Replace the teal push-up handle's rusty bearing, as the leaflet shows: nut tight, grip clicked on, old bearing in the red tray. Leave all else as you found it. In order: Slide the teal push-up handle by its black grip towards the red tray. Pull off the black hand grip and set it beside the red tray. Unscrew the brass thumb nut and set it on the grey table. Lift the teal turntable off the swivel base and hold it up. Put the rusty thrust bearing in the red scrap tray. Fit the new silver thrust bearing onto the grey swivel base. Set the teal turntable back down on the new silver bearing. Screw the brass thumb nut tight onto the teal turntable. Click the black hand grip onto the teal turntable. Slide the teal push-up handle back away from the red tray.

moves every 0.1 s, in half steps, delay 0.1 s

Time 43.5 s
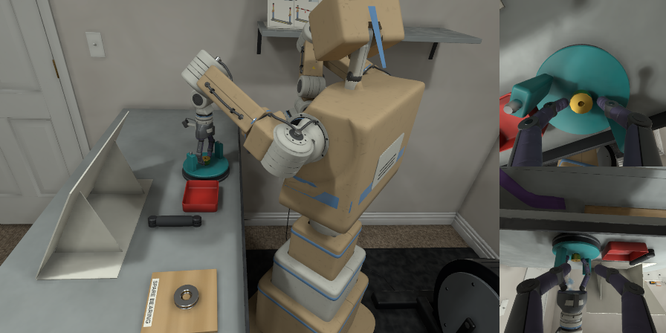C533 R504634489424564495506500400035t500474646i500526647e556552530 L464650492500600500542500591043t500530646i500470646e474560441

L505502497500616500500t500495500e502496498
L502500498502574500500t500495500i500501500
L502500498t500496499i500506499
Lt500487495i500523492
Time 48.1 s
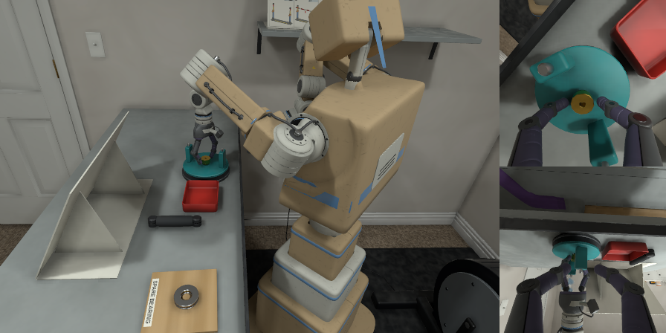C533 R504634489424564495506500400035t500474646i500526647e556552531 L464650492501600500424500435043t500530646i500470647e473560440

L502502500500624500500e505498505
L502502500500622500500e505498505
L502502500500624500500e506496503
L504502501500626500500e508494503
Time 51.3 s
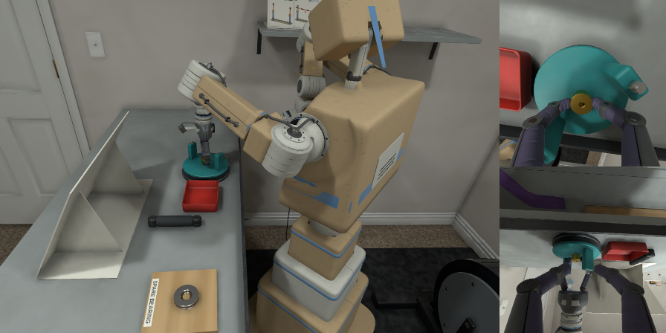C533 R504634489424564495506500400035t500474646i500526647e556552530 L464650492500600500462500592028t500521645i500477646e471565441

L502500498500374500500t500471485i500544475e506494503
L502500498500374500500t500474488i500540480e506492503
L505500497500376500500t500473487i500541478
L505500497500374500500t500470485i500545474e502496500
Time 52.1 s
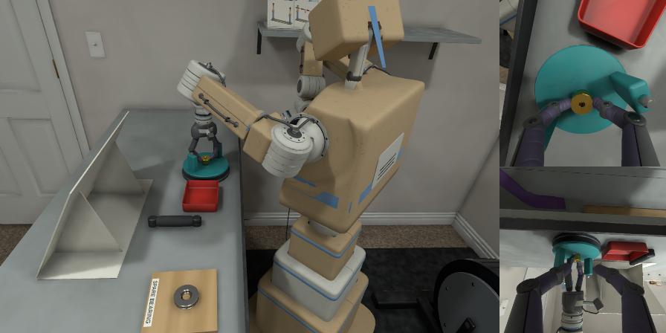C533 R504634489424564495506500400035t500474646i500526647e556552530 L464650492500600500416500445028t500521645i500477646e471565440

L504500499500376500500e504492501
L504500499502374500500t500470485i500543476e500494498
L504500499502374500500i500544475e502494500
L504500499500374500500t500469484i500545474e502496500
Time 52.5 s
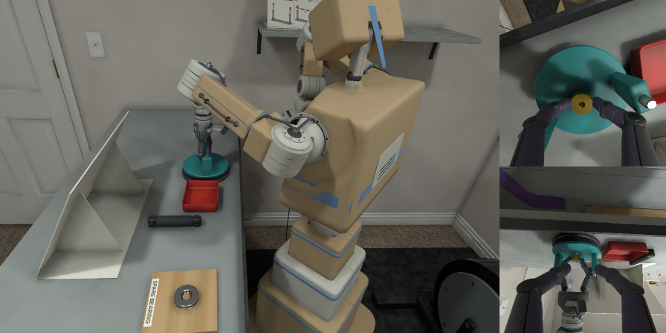C533 R504634489424564495506500400035t500474646i500526647e556552530 L464649492500600500502500400028t500521645i500477646e470565440

L504500499500378500500e504498503
L504500499500382500500t500471486i500543477
L504500499500426500500t500471485i500543476e502498500
L504500499500470500500t500469484i500545474
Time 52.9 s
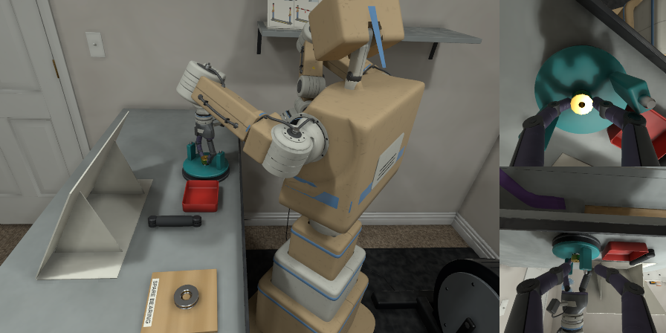C533 R504634489424564495506500400035t500474646i500526647e556552530 L464649492500600500570500429028t500521645i500477646e470566440

Lt500471486i500543477
Li500544476
Lt500476490i500536483
Lt500492497i500514496
L502500498500510500500t500501500i500499500
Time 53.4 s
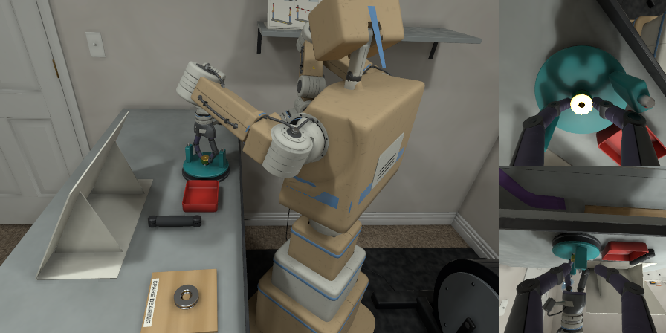C533 R504634489424564495506500400035t500474646i500526647e556552530 L464649492500600500579500439028t500521645i500476646e470566440

L502500498500550500500t500503500i500497500
L502502498500594500500t500504500i500496500
L503502496500618500500t500515501i500486500
L501502496500626500500t500506501i500496500e516468503
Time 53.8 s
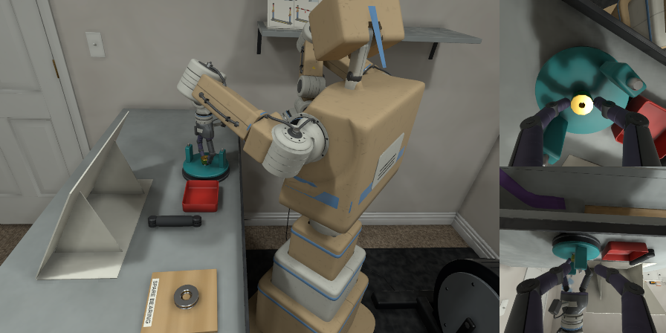C533 R504634489424564495506500400035t500474646i500526647e556552530 L464649492501600500535500406042t500529645i500470647e471564440

L498502498500626500500t500501500i500501500
L500502498500626500500
L500502498502622500500t500498500i500503500e510484502
L500500498502622500500e504494501
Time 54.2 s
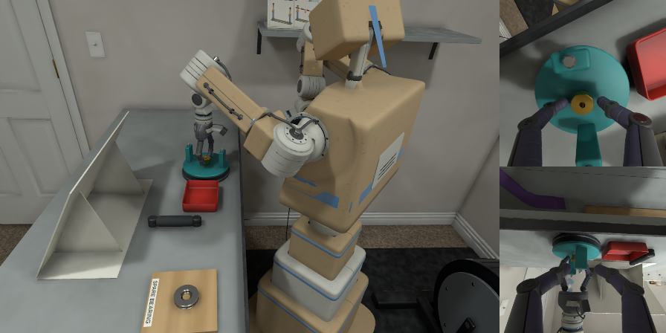C533 R504634489424564495506500400035t500474646i500526647e556552530 L464649492501600500460500409043t500530646i500470647e473560440

L500502500500626500500e504500503
L502502500500624500500e507496505
L502502500500624500500e507496505
L502500500500624502500e506496503
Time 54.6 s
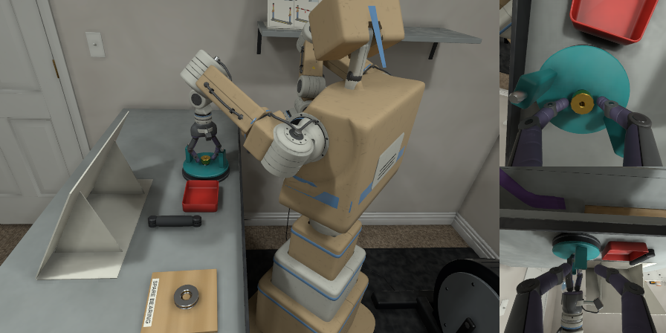C533 R504634489424564495506500400035t500474646i500526647e556552531 L464649492501600500401501485043t500530646i500470647e474559441

L502500500500624500500e505498505
L504502501500626500500e506496503
L504502501500622500500e506496503
L504502499500624500500e506496503
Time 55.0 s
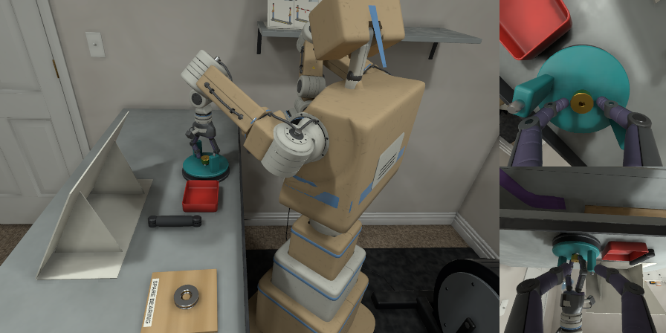C533 R504634489424564495506500400035t500474646i500526647e556552530 L464649492500600500425501566042t500530646i500470647e474560441

L504502499500626500500
L504502499500626500500t500501500e506492501
L504500499500624502500e502498500
L504502499500626500500
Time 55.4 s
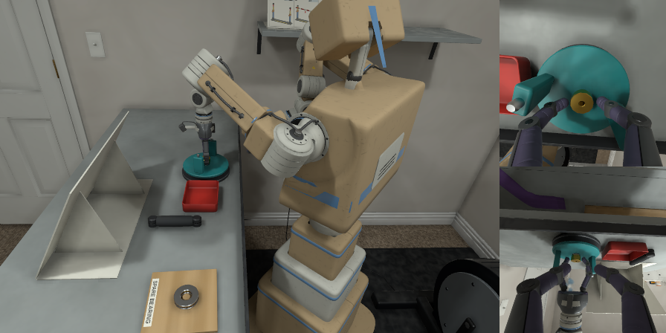C533 R504634489424564495506500400035t500474646i500526647e556552530 L464649492500600500493500600043t500530646i500470647e475559441

L503502496500626500500e502494498
L503500496500624500500
L503502496500624500500e502494498
L505502497500624500500t500495500i500505500
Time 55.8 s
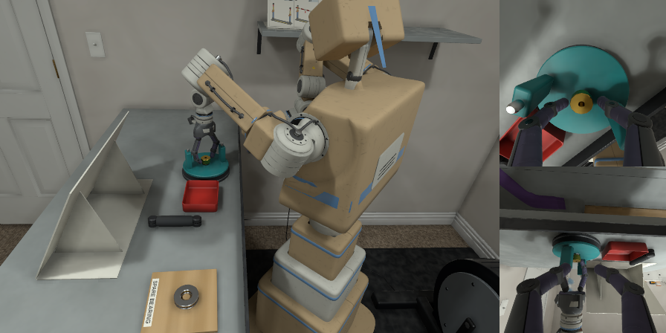C533 R504634489424564495506500400035t500474646i500526647e556552530 L464649492500600500574500568043t500530646i500470647e474559441

L503502496500622500500
L503500496502616500500t500495500i500505500
L503502496502574500500t500495500i500501500
L502502498500530500500t500495500i500500499
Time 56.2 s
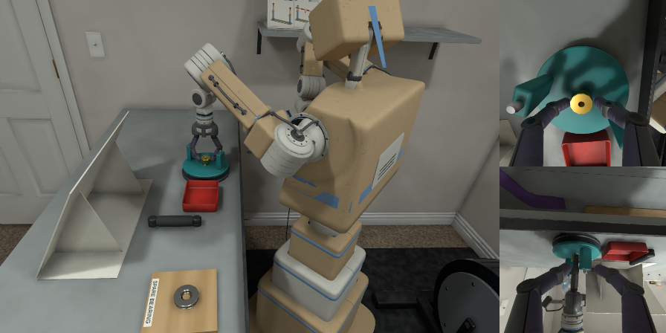C533 R504634489424564495506500400035t500474646i500526647e556552530 L464649492500600501599500489034t500524646i500473647e476555441

Lt500493498i500514496
L502502500500492500500t500483493i500531488
L502500500500454500500t500477489i500538482
L502500500500412500500t500477489i500537482
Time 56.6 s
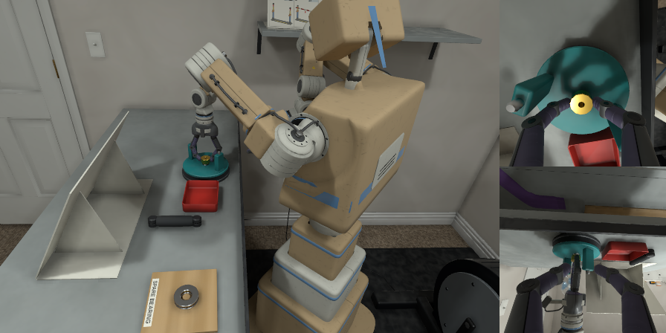C533 R504634489424564495506500400035t500474646i500526647e556552531 L464650492500600500600500491029t500521645i500476646e477555441

L502500500500388500500t500475488i500539480
L502500500500384502500t500474487i500541479
L502500500500382502500t500472485i500544475
L502500498500384500500t500470484i500546473
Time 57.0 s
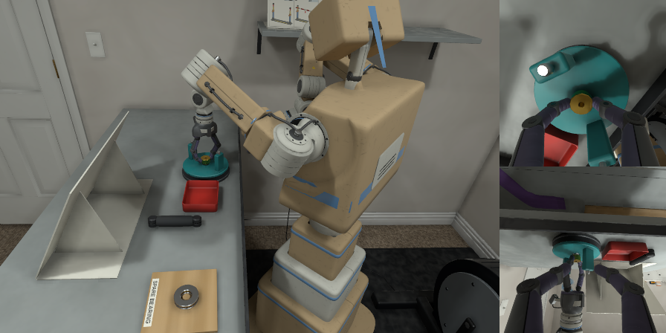C533 R504634489424564495506500400035t500474646i500526647e556552530 L464650492500600500570501572028t500521645i500476646e474561441

L502500498502384500500
L502500498500382500500
L502500498500382500500e499510504
L502500498500382500500e504498503
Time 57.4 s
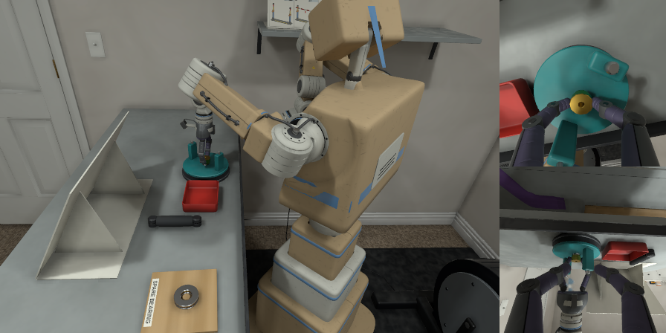C533 R504634489424564495506500400035t500474646i500526647e556552530 L464650492500600500504500600028t500520645i500476646e472564441

L503500496500384500500
L503500496500386500500e506492503
L503500496500386500500
L503500496500382500500e504496503
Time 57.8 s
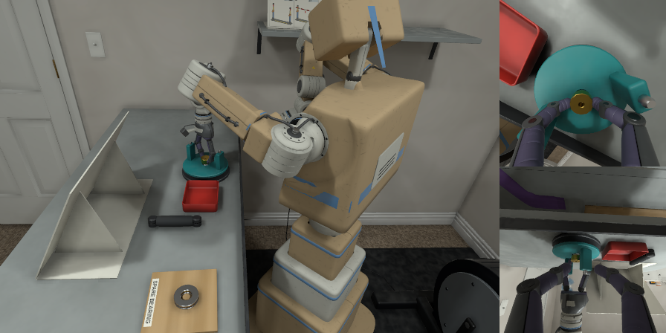C533 R504634489424564495506500400035t500474646i500526647e556552530 L463649492500600500430500571028t500521645i500476646e471565441

L503500496500380500500e504496503
L505500497500384500500e506490503
L505500497500382500500e504490501
L505500497500382500500e504494501
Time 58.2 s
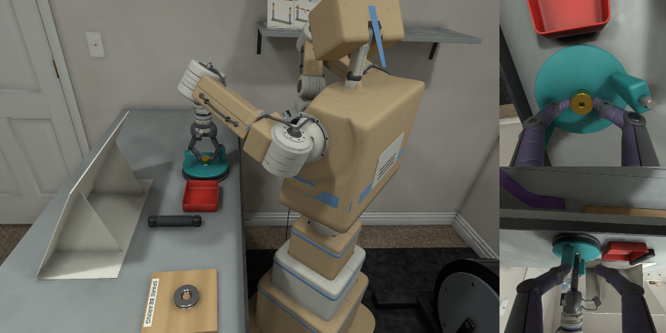C533 R504634489424564495506500400035t500474646i500526647e556552530 L463649492500600500400500495028t500521645i500477646e471565440

L505500497500384500500e504494501
L505500497500382500500e502492498
L505500497500382500500e504490501
L505500497500390500500
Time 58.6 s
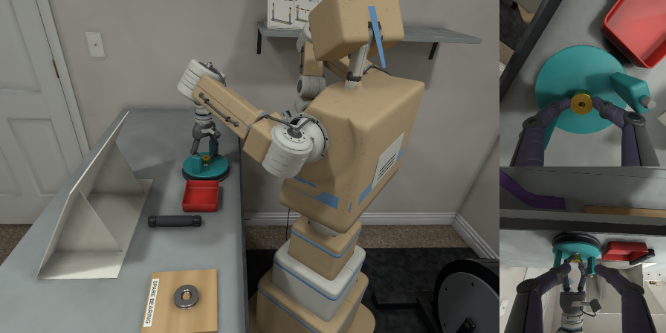C533 R504634489424564495506500400035t500474646i500526647e556552530 L464649491500600500445500416028t500521645i500477646e471564440

L504498499500430500500
L502498498
L502496498502494500500
L502496498
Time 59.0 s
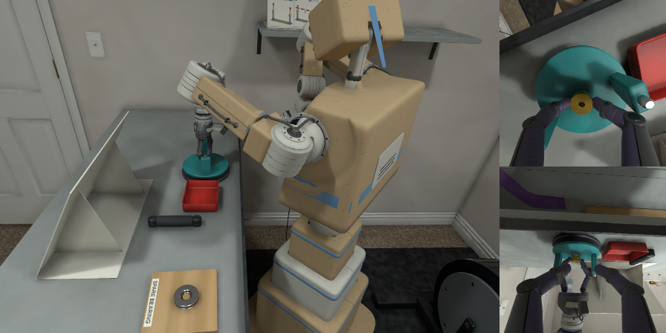C533 R504634489424564495506500400035t500474646i500526647e556552530 L464649492500600500474500403028t500521645i500477646e470565440

hold
hold
hold
R493504495500498502500 L502494498e510482504
R478508486499496506500 L502488498e512474502
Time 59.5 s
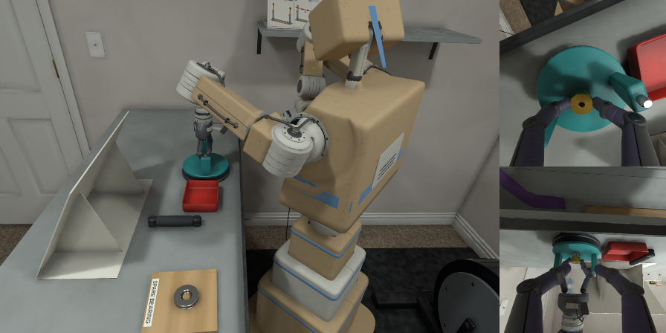C533 R504634489424564495507500400035t500474646i500526647e556552531 L464648492500600500474500403028t500521645i500477646e471564440

R455514477498492512500 L502478498e514468500
R436516469497488516500 L503468496e516466501
R425518466497488518500 L502452498
R425518466497488518500e498562528 L501444496
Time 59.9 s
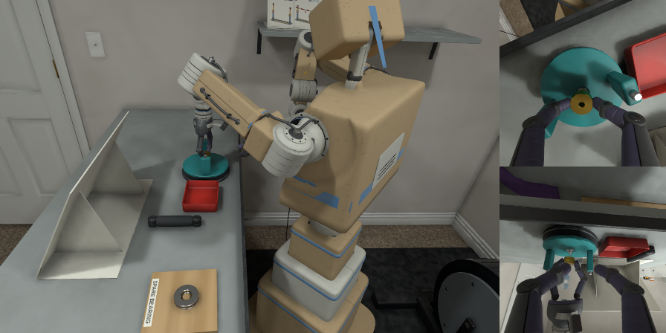C533 R495636484420559490512500401035t500474646i500526647e554561535 L464644492500600500474500403028t500521645i500476646e472560439

R438514472497488516500 L495438491500496500500e521454493
R457508481498492512500 L487438480500490500500e518452487
R479504491499496506500 L471450465500480500500e504462476
L456468448498470500500e485482467
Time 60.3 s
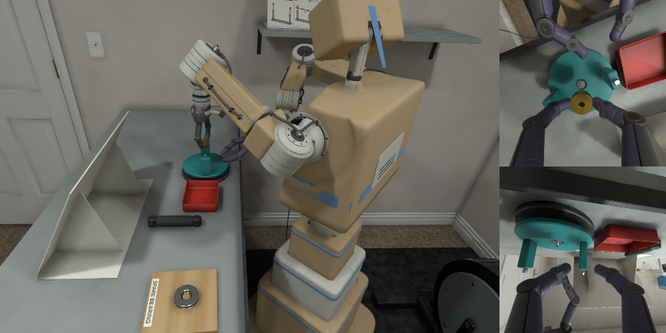C533 R482639479415551484519500402035t500474646i500526647e552573538 L462630490500600501478501402028t500521645i500476646e474550435

R500502498500498502500 L443502438498464498500e468502460
L438532433500460500500
R502502500 L440562436500462500500
L446578443500464500500
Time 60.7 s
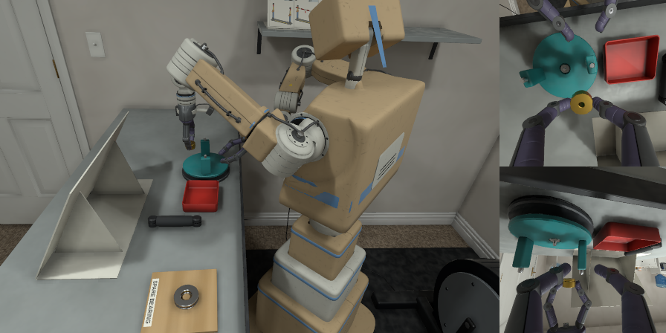C533 R481639478415550483520500402035t500474646i500526647e552573538 L449632477500600501505501400028t500521645i500476646e464554424

L455588450498470500500
L460590457500474502500
L471582467500480502500
L483568479500486502500
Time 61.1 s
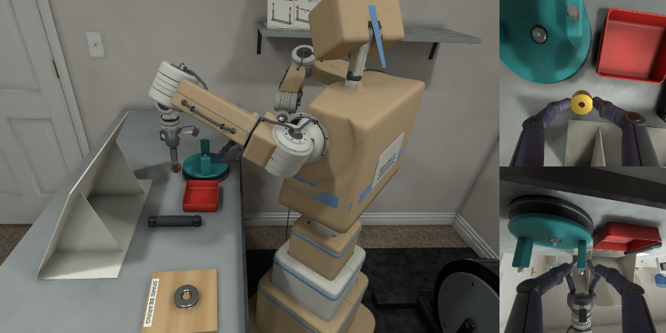C533 R481639478415550483520500402035t500474646i500526647e552573538 L440647468501600500523500403028t500521645i500476646e458563420

L494550489
L499536496
L502520498
L502510500
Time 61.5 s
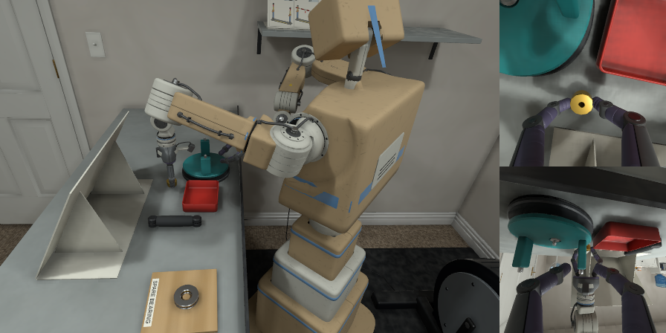C533 R481639478415550483520500402035t500474646i500526647e552573538 L437659465500600500530500404028t500521645i500476646e456570418

hold
hold
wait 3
R504504501 L506500501
hold
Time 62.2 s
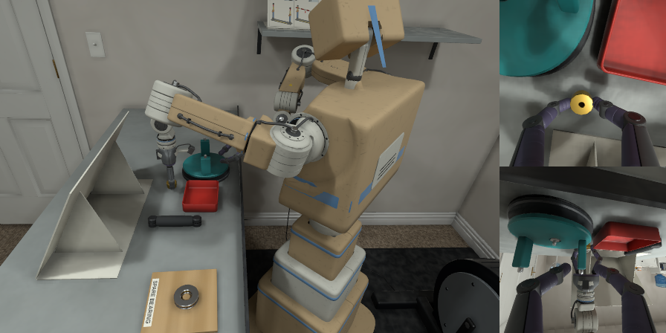C533 R481639478415550483520500402035t500474646i500526647e552573538 L437660465500600500529500404028t500521645i500477646e456571418

hold
hold
R498504500500502500500 Lt500484494i500525490
R492508499 L504498501t500501500i500501500
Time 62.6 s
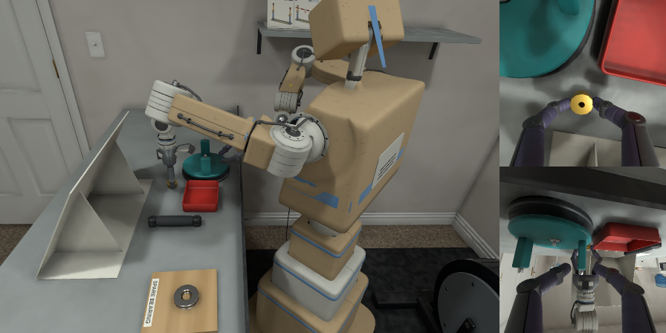C533 R481639478415550483520500402035t500474646i500526647e552573538 L437660466500600500529500404028t500521645i500476646e456571419

R482512497500504500500 Lt500502500i500498500
R472518498500504500500 Lt500504500i500496500
R464524494 Lt500506500i500494500
R459526493500502500500 Lt500507500
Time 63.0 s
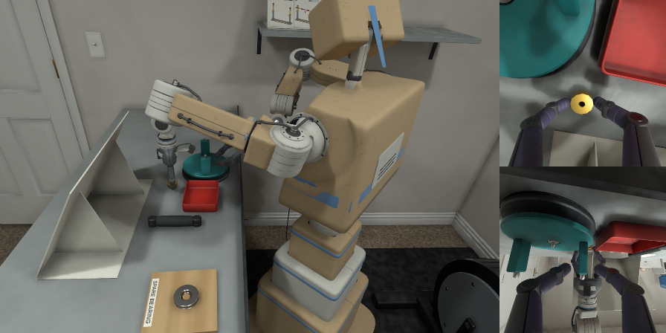C533 R475642478415550485517500401035t500474646i500526647e550576535 L438660466500600500529500404037t500526645i500472646e456571419

R461526494 L502498498
R466524495t500505500i500495500 L502492498t500502501i500499500
R478516496 L504480501t500501501
R486510498t500505500i500495500 L504468501t500507500i500493500
